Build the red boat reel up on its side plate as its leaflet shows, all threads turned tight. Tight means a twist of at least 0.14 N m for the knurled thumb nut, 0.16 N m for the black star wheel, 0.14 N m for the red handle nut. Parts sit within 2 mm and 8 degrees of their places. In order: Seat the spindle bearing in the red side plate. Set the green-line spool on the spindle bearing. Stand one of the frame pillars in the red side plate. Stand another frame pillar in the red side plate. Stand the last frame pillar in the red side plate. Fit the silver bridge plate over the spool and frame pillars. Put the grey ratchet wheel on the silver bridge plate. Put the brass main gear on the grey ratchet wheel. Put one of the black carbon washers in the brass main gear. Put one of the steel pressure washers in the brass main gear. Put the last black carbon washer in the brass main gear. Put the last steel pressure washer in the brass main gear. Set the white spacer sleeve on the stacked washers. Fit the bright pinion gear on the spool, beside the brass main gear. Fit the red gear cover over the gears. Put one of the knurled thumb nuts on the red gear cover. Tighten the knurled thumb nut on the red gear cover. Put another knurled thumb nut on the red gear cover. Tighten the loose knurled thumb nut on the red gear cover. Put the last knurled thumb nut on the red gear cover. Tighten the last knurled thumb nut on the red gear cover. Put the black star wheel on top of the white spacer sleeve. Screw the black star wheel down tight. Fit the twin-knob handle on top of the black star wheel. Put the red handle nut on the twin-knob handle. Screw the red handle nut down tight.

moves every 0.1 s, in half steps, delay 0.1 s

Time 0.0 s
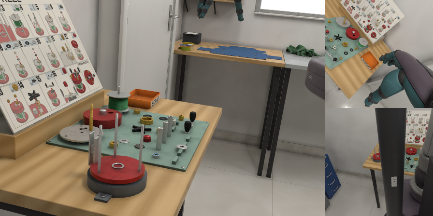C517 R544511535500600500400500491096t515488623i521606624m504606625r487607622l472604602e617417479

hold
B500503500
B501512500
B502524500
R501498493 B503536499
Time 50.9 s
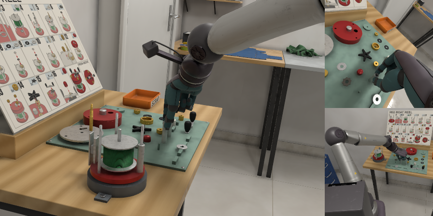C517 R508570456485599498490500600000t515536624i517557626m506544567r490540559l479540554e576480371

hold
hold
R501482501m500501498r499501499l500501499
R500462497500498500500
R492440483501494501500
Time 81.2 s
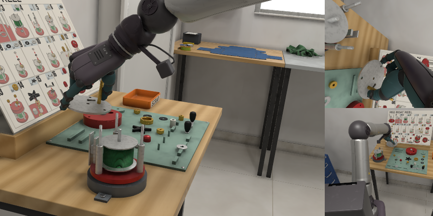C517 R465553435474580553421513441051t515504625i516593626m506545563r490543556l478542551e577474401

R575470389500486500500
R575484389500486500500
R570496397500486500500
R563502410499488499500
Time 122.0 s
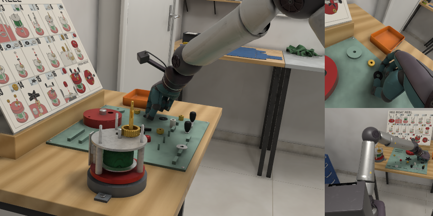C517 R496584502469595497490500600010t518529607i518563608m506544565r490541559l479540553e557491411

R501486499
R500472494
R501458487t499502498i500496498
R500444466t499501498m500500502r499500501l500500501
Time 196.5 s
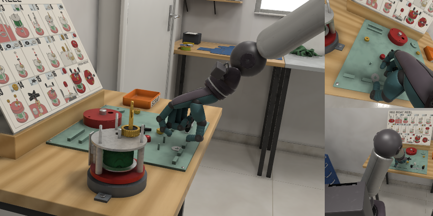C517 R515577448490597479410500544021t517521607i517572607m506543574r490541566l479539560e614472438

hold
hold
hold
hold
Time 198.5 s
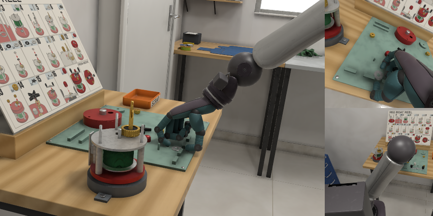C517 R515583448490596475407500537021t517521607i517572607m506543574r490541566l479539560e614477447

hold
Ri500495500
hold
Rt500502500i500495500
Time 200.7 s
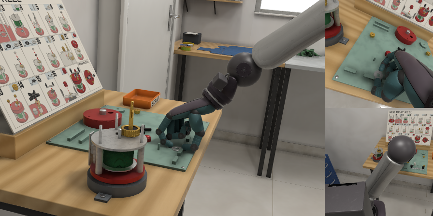C517 R515584448491596475407501537010t518530606i518565608m506544565r490541558l479541553e614477447

R501494499m500501499r500501499l500500499
R500484497
R499470496500502500500t500503499
R496454490501506501500t500502499i500497499m500500501r500500501l500500501
R487442479500516500500m500499502
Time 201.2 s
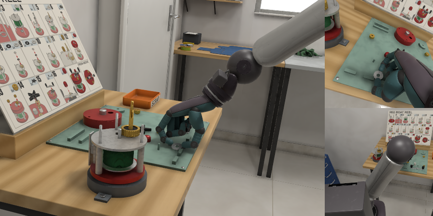C517 R515581447491596475407501537010t517530607i518565608m506545564r490542557l478541552e614477447

R480434466500528500500m500499503r500500502l501500502
R472430452500538500500
R466426443500546500500
R462422439501550501500e477458351
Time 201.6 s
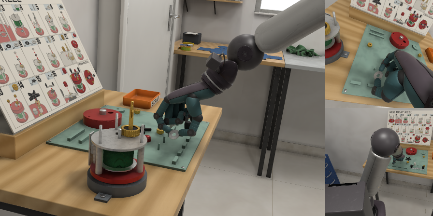C517 R512572442488596477413501550010t517530607i518564608m506544567r490542559l479541554e613470433

R462420439501552501500
R462424439501552501500
R463428440501554501500
R462430439501554501500t501503499i501497499l500499501
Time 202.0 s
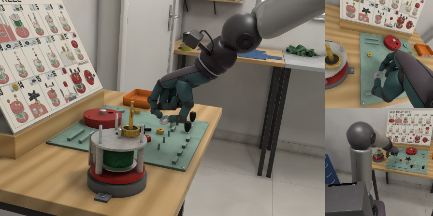C517 R505561433483597481430501571010t517530607i518564608m506544567r490542560l479541554e610464412

R462432439500554503500
R462436439500554503500t501504498i501496498m500500499l500500499
R462440439501554501500m500501498r499500499
R461444438500552500500r499500498
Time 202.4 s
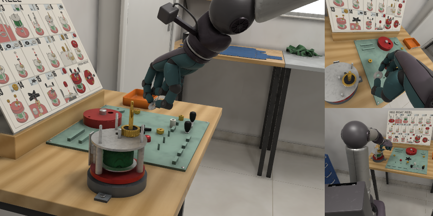C517 R499551424477597487453500588010t518529607i518564608m506544567r490542560l479540554e608464407

R462450439500552500500l500501499
R466462443500546500500m500500499
R471476450500542500500
R478494463500532500500
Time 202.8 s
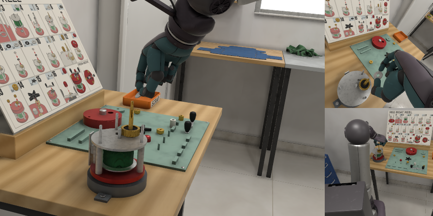C517 R493543415475597494477500597010t518529606i518564608m506545565r490542558l478541553e599466407

R486508474500522500500
R494512486t500504499
Rt500503499i500497499m500500501
Rm500500502r500500501l501499501
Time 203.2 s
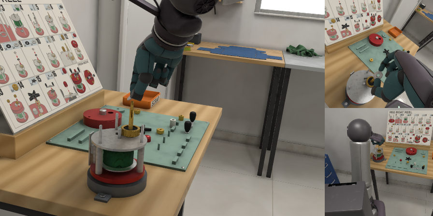C517 R490544411474597497489500599010t518529607i518564608m506544565r490542558l478541553e591468407

Rr500500502
R501500501m500499502l501499502
hold
R501500501
hold
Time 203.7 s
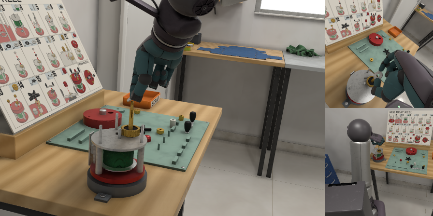C517 R490545411474597497490500599010t518529607i518564608m506543568r490542560l479540555e591468406

hold
R501500504
hold
hold
R501498501
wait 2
R503500500
R503502500
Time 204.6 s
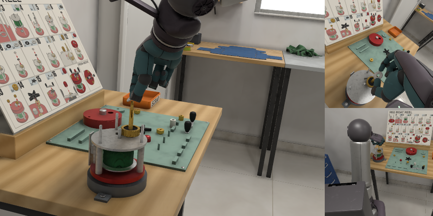C517 R490545411474597497490500599010t518529607i518564608m506543568r490542560l479540555e591468407

R503506500
R503508500
R503512500
R501512501
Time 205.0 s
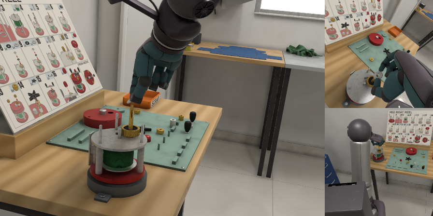C517 R490546411474597497490500599010t518529607i518564608m506543568r490542560l479540555e591468407

R501514501
R501512501
R501514501
R501512501
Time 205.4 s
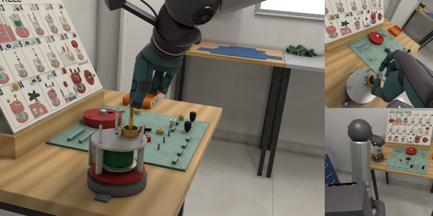C517 R490548411474597497489500599010t518529607i518564608m506543568r490542560l479540555e590469407

R501514501
R503512500
R503510500
hold
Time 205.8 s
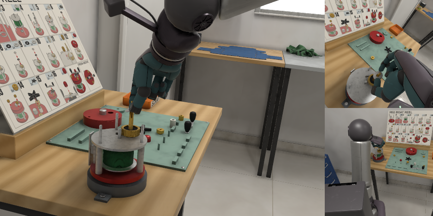C517 R490550411474597497490500599010t518529607i518564608m506543568r490542560l479540555e589469407

R501504501
hold
hold
hold
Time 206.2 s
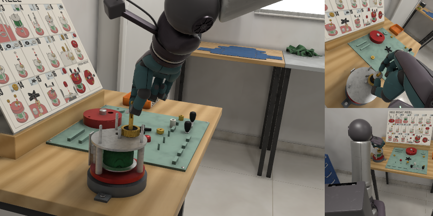C517 R490551411474597497490500599009t518529606i518564608m506543568r490542560l479540555e589469407

R500500500
R497500500t499503499
Ri501496498
Rm500501499r500500499l500500499
R501500501t500504499i501495498m500501498r500500498
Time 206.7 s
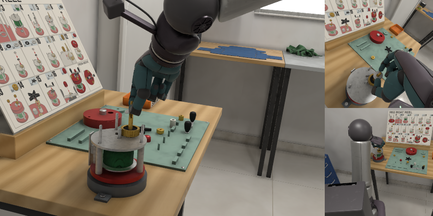C517 R490551411474597497490500599009t517530606i518564608m506543568r490542560l479540555e588469407

R503500503l500501498
R504500504m500500498
R507500504r500501499
R507500501
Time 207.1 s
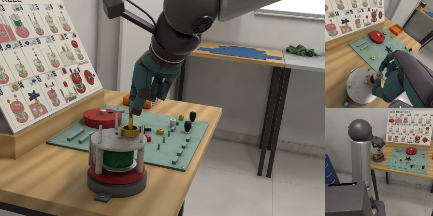C517 R490551411474597497489500599010t516529607i518564608m506544566r490542558l478541553e589469407

R508500500
hold
R504500499t501504498i501496498
R501498499
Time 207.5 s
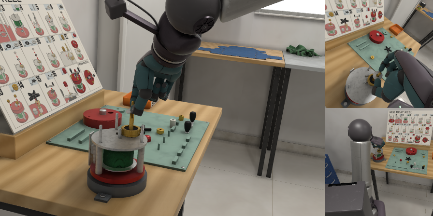C517 R491551411474597497490500599010t517529607i518564607m506544565r490543558l478541553e589469407

R499498499t500503499i500498499m500500501r500499501l501500501
R497498497t500503499m500500502l501499501
R496498499r500499502l500499502
R497498500m500500502
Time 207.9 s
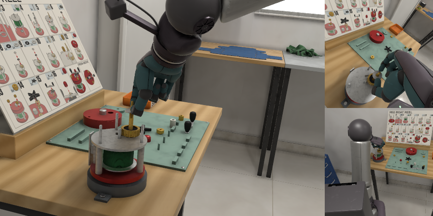C517 R491551411474597497490500599010t517530607i518564607m506544566r490542559l479541553e589469406

R499498501
R501500501
hold
Rt501502499l501500500
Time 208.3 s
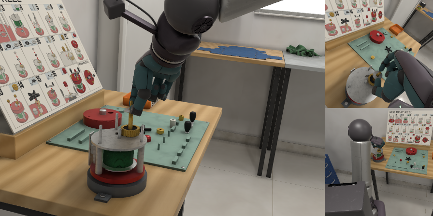C517 R490551411474597497490500599009t516530607i518564608m506544568r490541560l478540555e589469407

hold
R501498501
hold
R501500501
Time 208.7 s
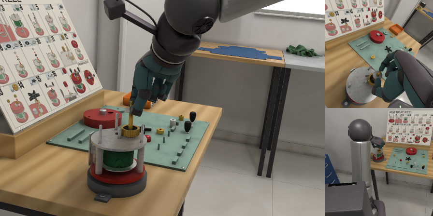C517 R490551411474597497490500599010t517530606i518564608m506544568r490541560l479540555e589469406

R501510501
R501522501
R501532501
R501536501
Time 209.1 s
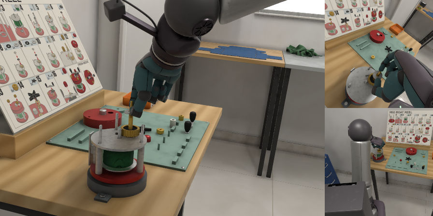C517 R490552411474597497489500599010t517530606i518564608m506544568r490541560l479540555e588469407

R501534501
R503530500
R501520501t500501500i500499500
Rt500499500i500501500
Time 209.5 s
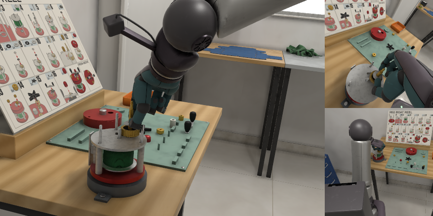C517 R490557411474597497490500599010t517530606i518564608m506544568r490541560l479540555e586470407

Rt500496501i500503500
Rt499495500i499505500
Rt500496500m500500503r500500502l500500502
Rm500499504l500499503
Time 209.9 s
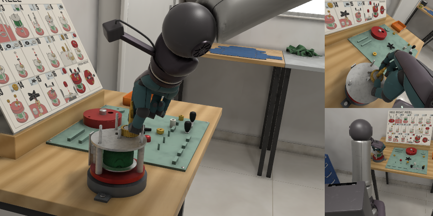C517 R490559411474597497489500599014t517527607i517567608m506544568r490541560l479540555e586470407

Ri500501500m500499505r500500503l500499504
hold
Rm500500502r500500502
Rm500500502r500500502l501500501
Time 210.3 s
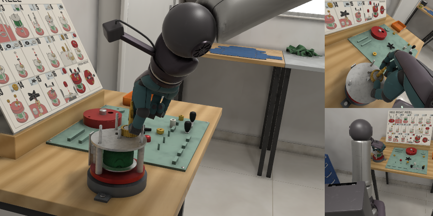C517 R490559411474597497490500599017t517525607i517569608m506543573r490541564l478539559e586470407

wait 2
R503474500t500502499i500498499r500499501
R503446503t501504499i501496499m500500497r500499499l500500498
R506410509500496500500t500501500i500499500m500501500r500499501l500500501
R507388518499492501500t500503499i500497499m500500498r500500499l500500499
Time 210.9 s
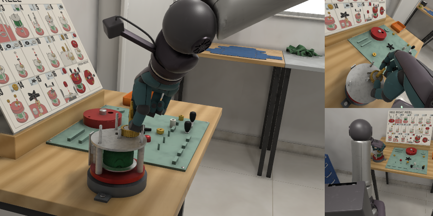C517 R490556411474597497490500599014t517526606i517568607m506543574r490541565l479539559e587470406

R514380540499480501500t500499501i500501501m500500502r500500501l500500501
R520386562500470503500t500499500m500500501r500500501
R528416582500458503500
R531452596500452503500
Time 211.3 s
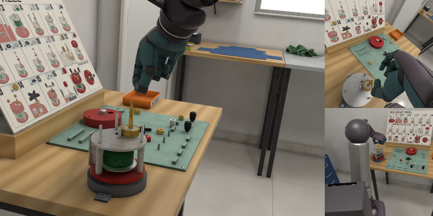C517 R492539416474596494482501598013t517527606i517567608m506543574r490540565l479539559e597466406

R534492602500448503500
R535518606500446503500
R535540606500446503500
R533552608500446503500
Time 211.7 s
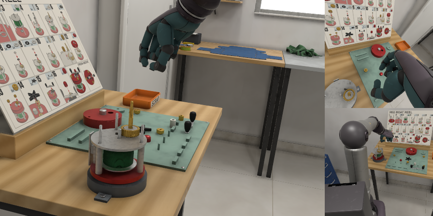C517 R496535430476596487456501590014t517526606i518568608m506543574r490540566l479539559e609464406

R533566608500448503500e504504541
R533574610500448503500
R533580610500448503500
R533580610500446503500
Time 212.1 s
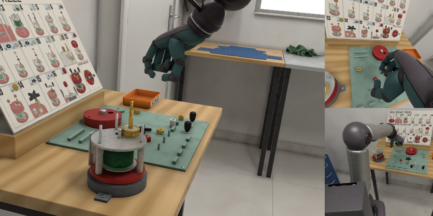C517 R501545446480596480433502574014t517526606i518568608m506543574r490540566l479539559e611464410

R533582608499446504500
R533580608499446504500
R532580606499446504500e529574674
R532580603499446504500e533590670
